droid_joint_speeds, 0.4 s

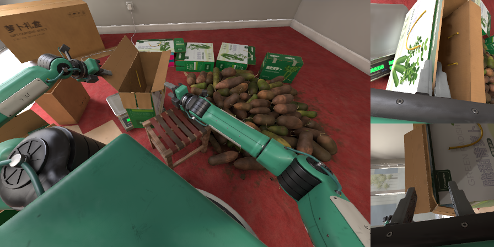R joints 64 -17 -88 68 -148 9 112, 501 454 409, 18 97 -13, 14 -16 -98, 50. L joints 109 129 -102 116 -99 43 38, 368 706 459, 80 17 -58, 52 -69 51, 2. Torso joints 50. Camera 108 46 839, 50 40 -77, 62 -78 0

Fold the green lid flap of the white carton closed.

[-0.09, 0.51, 0.19, 0.72, 0.25, 0.28, -0.43, 0.55, 0.11, -0.09, -0.01, -0.37, 0.48, 0.08, -0.64, 1.00, 0.001]
